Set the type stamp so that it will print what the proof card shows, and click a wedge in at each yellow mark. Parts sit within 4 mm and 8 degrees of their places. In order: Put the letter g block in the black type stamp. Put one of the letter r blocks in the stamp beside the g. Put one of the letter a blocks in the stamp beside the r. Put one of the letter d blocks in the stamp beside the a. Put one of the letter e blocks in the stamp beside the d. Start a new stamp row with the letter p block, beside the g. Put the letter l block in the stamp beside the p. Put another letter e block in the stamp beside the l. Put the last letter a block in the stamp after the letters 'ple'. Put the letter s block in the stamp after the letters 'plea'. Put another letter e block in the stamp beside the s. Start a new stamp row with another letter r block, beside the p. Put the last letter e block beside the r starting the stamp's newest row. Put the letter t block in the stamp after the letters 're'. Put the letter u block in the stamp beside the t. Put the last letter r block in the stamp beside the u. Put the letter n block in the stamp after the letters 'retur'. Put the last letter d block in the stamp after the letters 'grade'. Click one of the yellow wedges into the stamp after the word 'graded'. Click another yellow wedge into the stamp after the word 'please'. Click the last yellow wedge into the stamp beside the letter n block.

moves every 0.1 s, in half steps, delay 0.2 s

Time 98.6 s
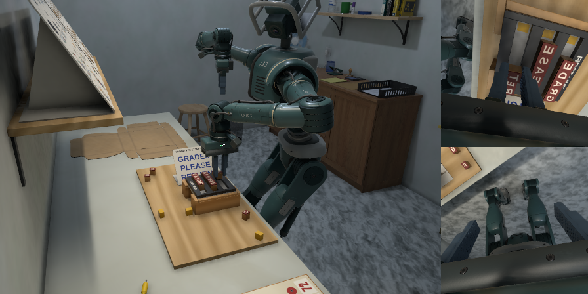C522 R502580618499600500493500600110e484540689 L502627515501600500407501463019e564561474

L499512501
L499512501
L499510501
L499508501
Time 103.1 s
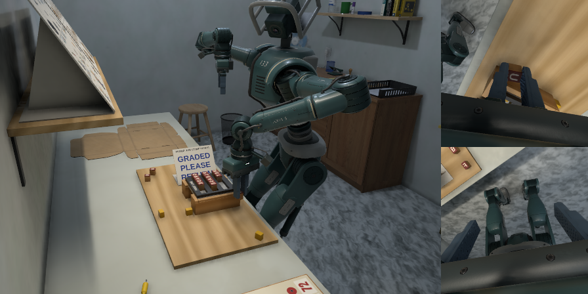C522 R502580618499600500493500600110e484540689 L516629491500600501422501437019e586548479

L454482570501530499500
L461504559501524499500
L473520543500518500500
L484528526501512501500
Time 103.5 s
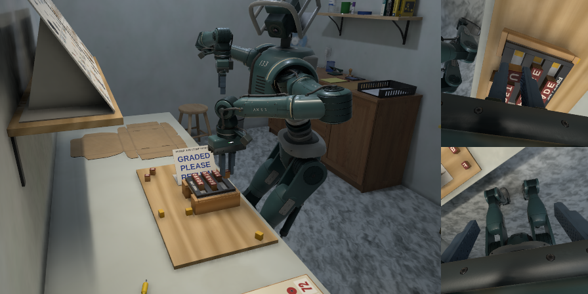C522 R502580618499600500493500600110e484539689 L507621506501600500410501457019e575555475

L493530510
L497520503
hold
hold
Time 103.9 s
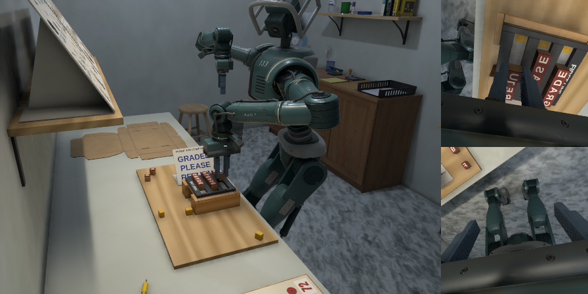C522 R502580618499600500493500600110e484539689 L504627511501600501407501464019e568559474

hold
L499502501
L499506504
L499510504497500500500
L500510503
L500510503500500500500
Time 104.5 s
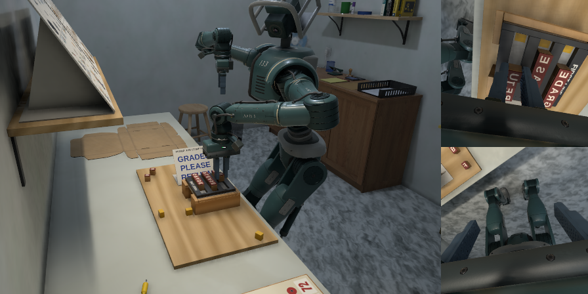C522 R502580618499600500493500600110e484539689 L503628512501600501407501464019e567559474

L499512501
L499510501
L497506503
L499504501
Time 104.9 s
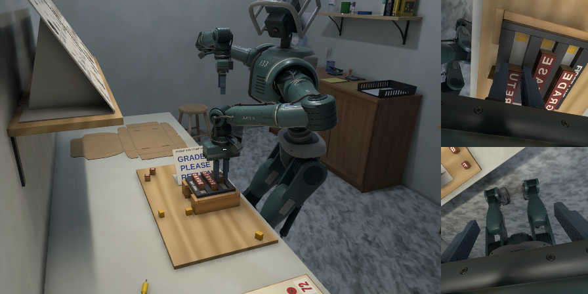C522 R502580618499600500493500600110e484539689 L503630512501600500407501464019e566560474

hold
L500502500
hold
L500502500500500500510
L500502500500500500508
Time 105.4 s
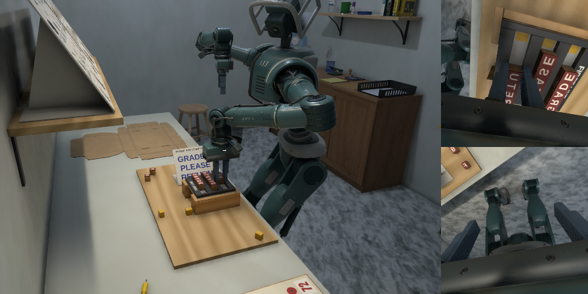C522 R502580618499600500493500600110e484539689 L503631513501600500407501464019e565560474

hold
hold
L500496500
L500484500
L500470500
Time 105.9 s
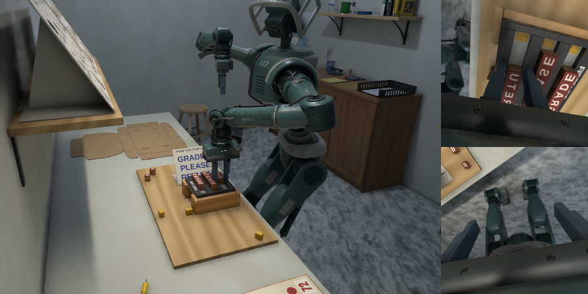C522 R502580618499600500493500600110e484539689 L503632513501600500407501464027e565560474

L499462501500498500500
L493456504500492500500
L478454515500474500500
L463456525500456500505
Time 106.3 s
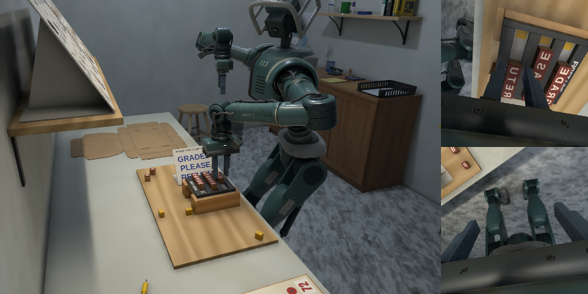C522 R502580618499600500493500600110e484539689 L503626513501600500407501463027e566560474

L445460536500436500500
L431462545500418500500
L427466549500410500500
L427472549500410500500e401518528
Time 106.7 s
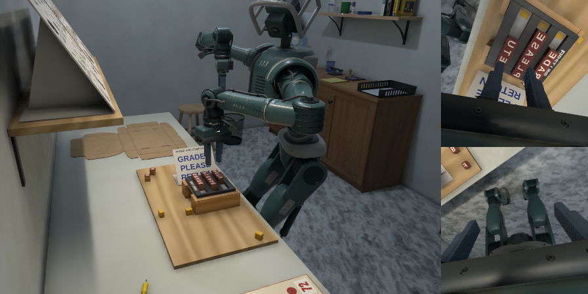C522 R502580618499600500493500600110e484539689 L495616518501600500424500435032e556563475

L427480549500408500500e406512533
L427488549500408500500e412512539
L425502551500408503500e418512544
L424514549500408503500
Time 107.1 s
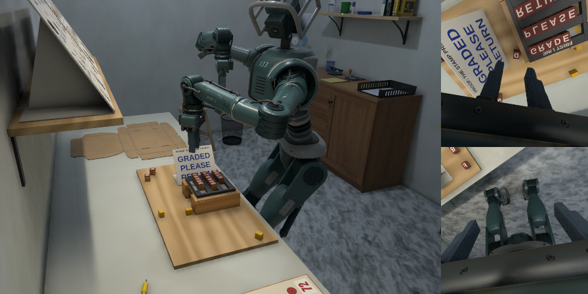C522 R502580618499600500493500600110e484540689 L478610529501600500482500402032e534568481

L424528549500410503500
L427544549500410500500
L427560549500408500500
L425574548500408503500
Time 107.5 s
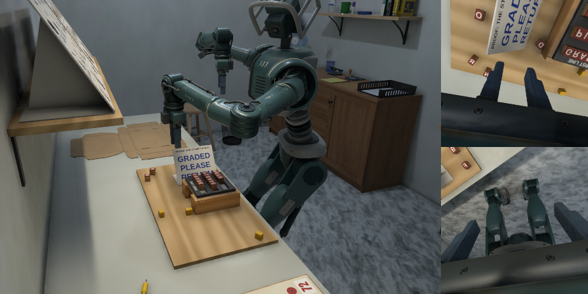C522 R502580618499600500493500600110e484540689 L462612540501600500549499413032e517571491

L430584546500414503500
L438586540500426503500
L456572527499446501500e476524546
L474552517499466501500
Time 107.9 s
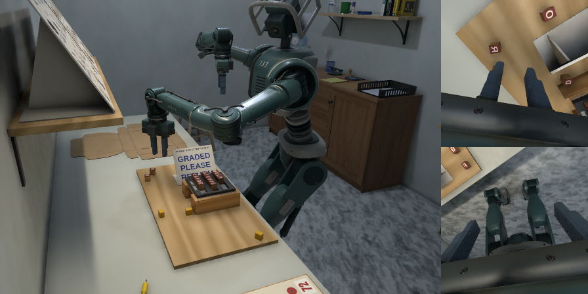C522 R502580618499600500493500600110e484540689 L446627551501600500593499464032e504579505

L486524506500484503500
hold
hold
hold
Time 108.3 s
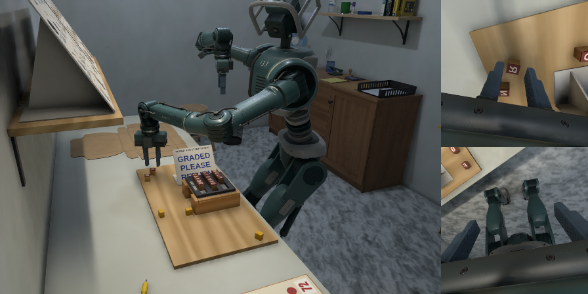C522 R502580618499600500493500600110e484540689 L439639555501600499600499492032e500583513

hold
L501522499
L501538499500498500500
L500530500
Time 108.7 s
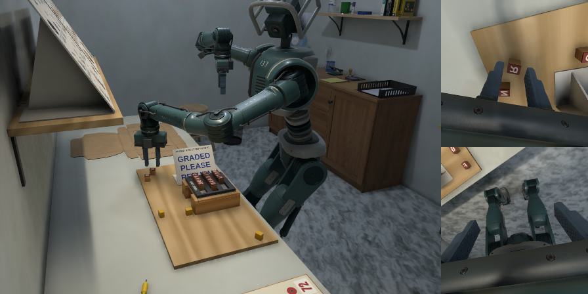C522 R502580618499600500493500600110e484540689 L439639555500600499600500492032e501583513

L497512500500500500480
hold
hold
hold
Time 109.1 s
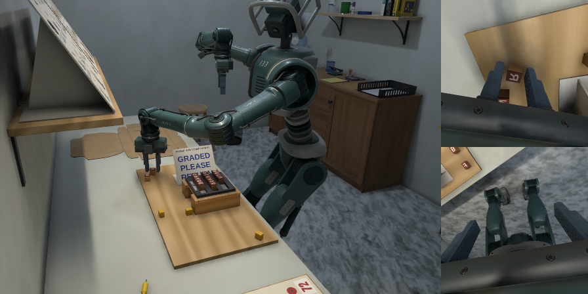C522 R502580618499600500493500600110e484540689 L439644555500600499600500493028e501586514

L501496501
L504482498500502500500
L507464493501508501490
L521448484500526500500
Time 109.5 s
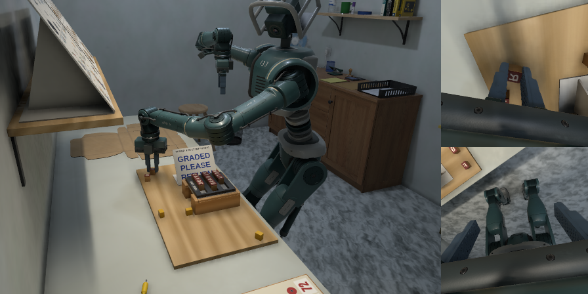C522 R502580618499600500493500600110e484540689 L439644555500600499600499492019e501586514

L539434473500544500500
L557426460500566500500
L570424448500582497500e547456429
L577428443500590497500
